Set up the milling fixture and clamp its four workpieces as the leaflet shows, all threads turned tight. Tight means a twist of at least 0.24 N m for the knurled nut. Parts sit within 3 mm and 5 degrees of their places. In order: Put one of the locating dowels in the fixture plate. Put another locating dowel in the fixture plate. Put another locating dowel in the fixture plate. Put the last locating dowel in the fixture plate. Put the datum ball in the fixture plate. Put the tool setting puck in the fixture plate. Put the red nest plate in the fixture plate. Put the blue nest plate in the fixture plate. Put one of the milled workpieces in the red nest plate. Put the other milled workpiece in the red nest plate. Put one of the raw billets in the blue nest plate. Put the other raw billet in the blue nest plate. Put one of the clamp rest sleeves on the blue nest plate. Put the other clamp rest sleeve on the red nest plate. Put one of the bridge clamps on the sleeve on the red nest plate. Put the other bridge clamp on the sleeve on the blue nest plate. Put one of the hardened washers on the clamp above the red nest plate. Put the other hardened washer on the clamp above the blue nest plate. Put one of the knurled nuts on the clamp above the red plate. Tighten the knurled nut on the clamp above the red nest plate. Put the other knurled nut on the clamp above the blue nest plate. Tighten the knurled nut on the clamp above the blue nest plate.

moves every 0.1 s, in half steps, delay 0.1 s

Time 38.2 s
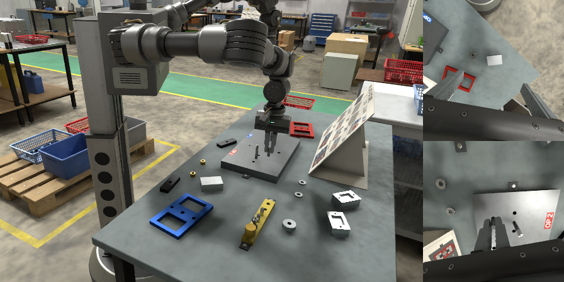C526 R555619488500600500405500531009e524525442 L568576619500600500500500600110e517492651

R519498608
R519500610e538504598
R519500608e532500598
R520506604
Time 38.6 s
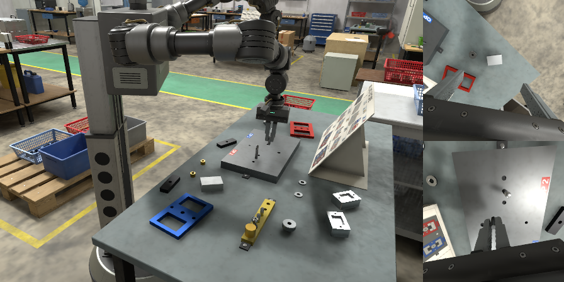C526 R559619510500600500405500531009e531526461 L568575619500600500500500600110e517492651

R518512596
R514526576
R510536550
R504536526
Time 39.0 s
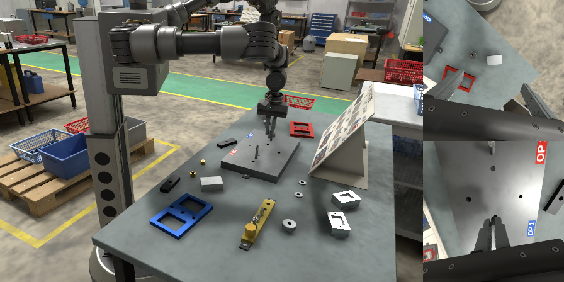C526 R562624526499600500405499531009e535530477 L568576620500600500500500600110e517492651

R502526510
R500514500
hold
hold
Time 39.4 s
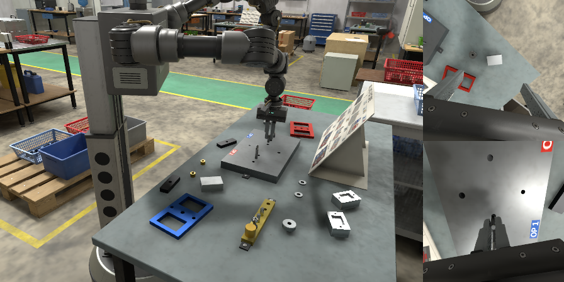C526 R562627527500600500405500531009e535533478 L568576619500600500500500600110e517492651

R500500500
R500504498
R498510498
R498514498
R500516500
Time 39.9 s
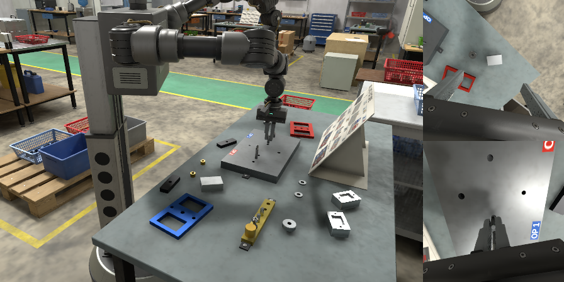C526 R562629527500600500405500531009e535534478 L568576619500600500500500600110e517492651

R500518502
R500518502
R500516500
hold
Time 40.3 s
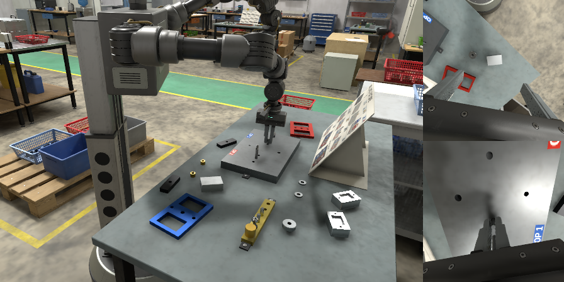C526 R562632527500600500405500531009e535537479 L568576619500600500500500600110e517492651

R500504500
hold
hold
R500504500500500500511
hold
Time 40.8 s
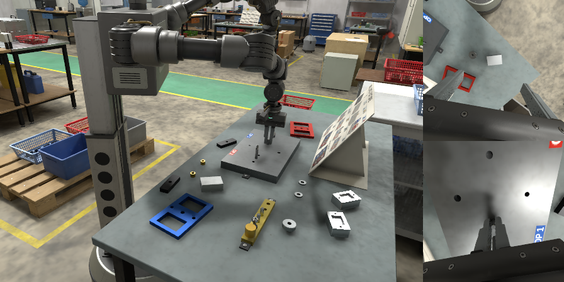C526 R562633527500600500405500531014e535537479 L568576619500600500500500600110e517492651

hold
hold
hold
hold
R500486500
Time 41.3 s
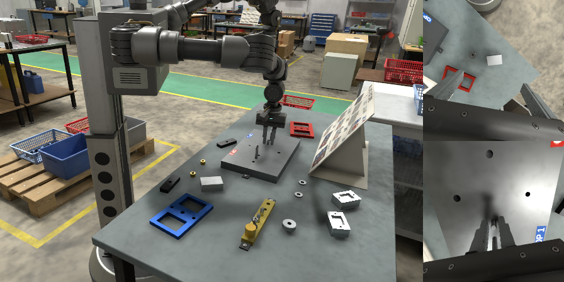C526 R562633527500600500405500531020e535537479 L568576619500600500500500600110e517492651

R500472500
R500452498e498462494
R498440494500500500506e498452488
R496428478e494442472
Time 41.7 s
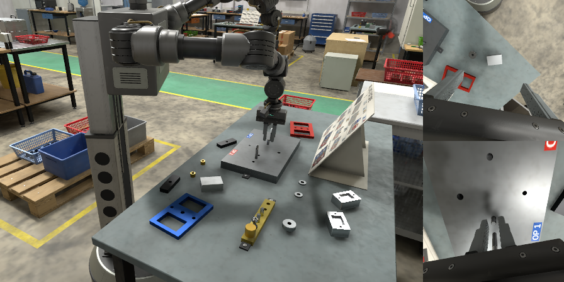C526 R562626527500600500405500531020e535531478 L568576619500600500500500600110e517492651

R490428456e488430454
R484448424e482442430
R480472404e478466414
R479492392e472484400
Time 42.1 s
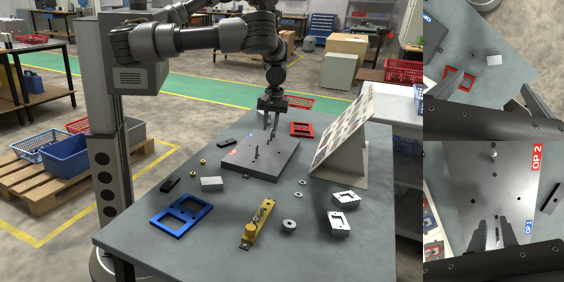C526 R560614516500600500405500531026e531520464 L568576620500600500500500600110e517492651

R479498390
R477500388
R477500390
R477500392
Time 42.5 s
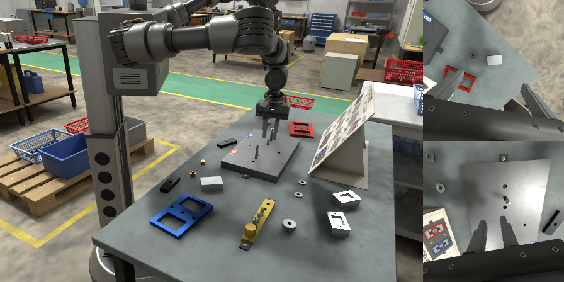C526 R556614497500600500405500531026e526519449 L568576619500600500500500600110e517492651

R477500392
R477500392e448496422
R479500390e444494426
R479500392e442500430
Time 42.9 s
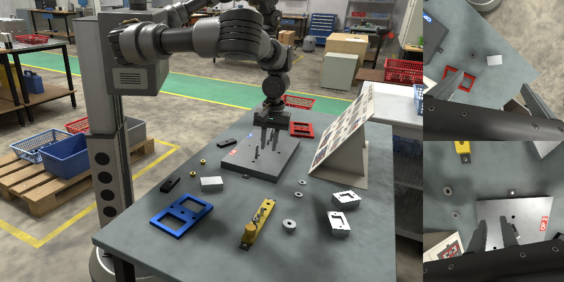C526 R551614474500600500405500531026e516519431 L568576619500600500500500600110e517492651

R477500392e438512430
R477498390
R477500390
R477500390
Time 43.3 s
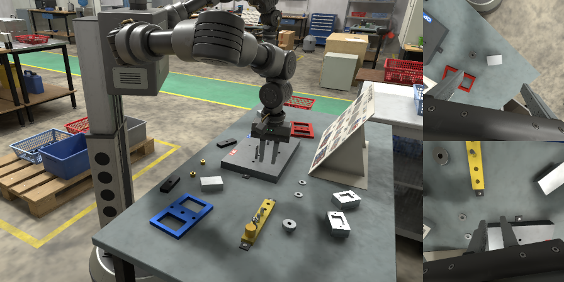C526 R546614450500600501405500531026e500521414 L568576619500600500500500600110e517492651

R479502392
R480514400
R482530412
R486546438e478520484
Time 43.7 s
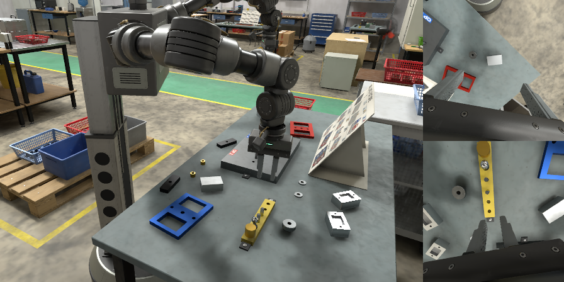C526 R542616428500600501405500531026e489524405 L568575619500600500500500600110e517492651

R492552464
R498544486
R498530496
R500514502
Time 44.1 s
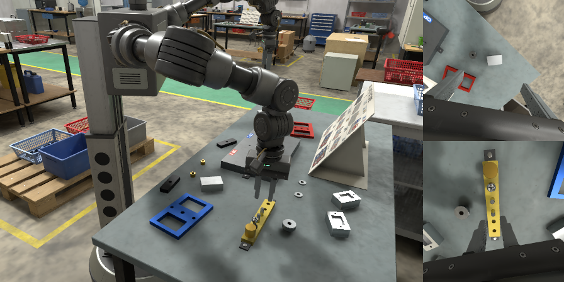C526 R540625421500600500405500531026e489528405 L568576619500600500500500600110e517492651

hold
hold
R500512500
R500524500
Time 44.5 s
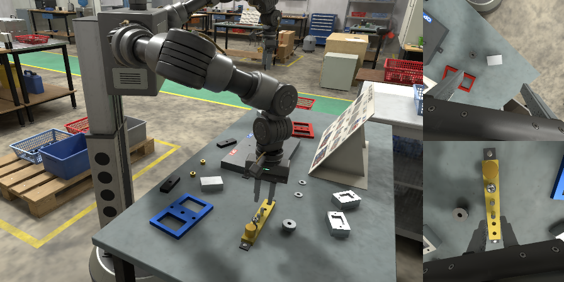C526 R540627422500600500405500531026e489529405 L568575619500600500500500600110e517492651

R500536500
R500540500
R500534500
R500524500
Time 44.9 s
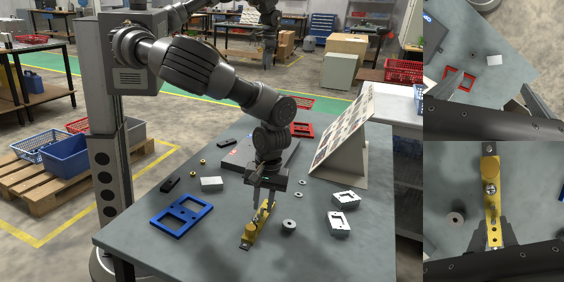C526 R540634421500600500405500531026e491532406 L568576619500600500500500600110e517492651

hold
hold
hold
R498500500500500500474
hold
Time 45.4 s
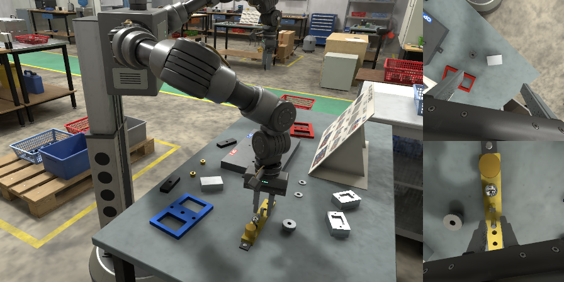C526 R540636422500600500405500531026e491533406 L568576619500600500500500600110e517492651

hold
hold
hold
hold
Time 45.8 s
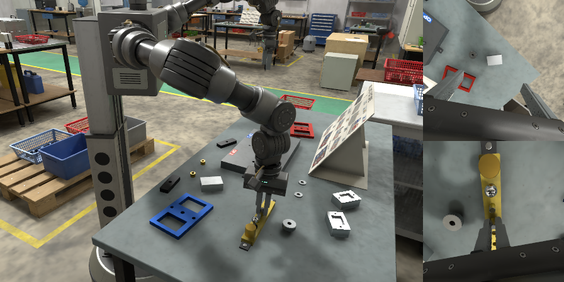C526 R540636422500600500405500531009e491533406 L568576619500600500500500600110e517492651

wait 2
R500486500
R500472500
R500452500
R500438502
R502420504
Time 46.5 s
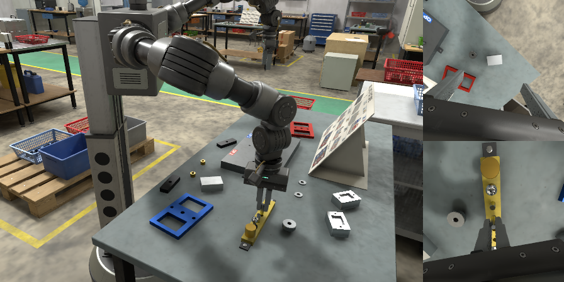C526 R540631421500600500405500531009e490531405 L568576619500600500500500600110e517492651

R502412510
R504418534
R506432564
R510458590e538470528
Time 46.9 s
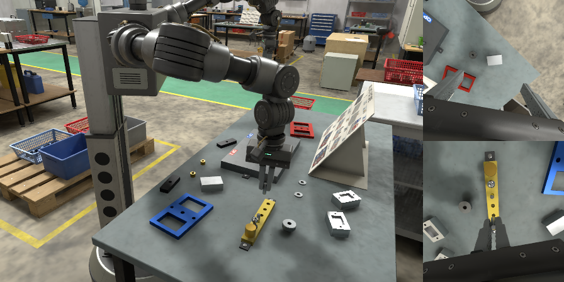C526 R541613426501600500405500531009e488523405 L568575619500600500500500600110e517492651

R514480606e552476538
R513496612e562482548
R511500614e564490552
R511500614
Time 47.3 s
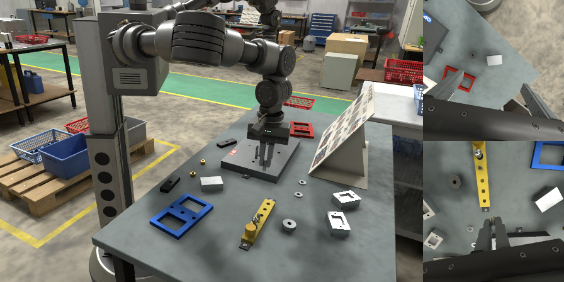C526 R543609447500600499405500531009e500519414 L568576619500600500500500600110e516492651

R511500614
R511500614
R511500614
R511500614e560490578
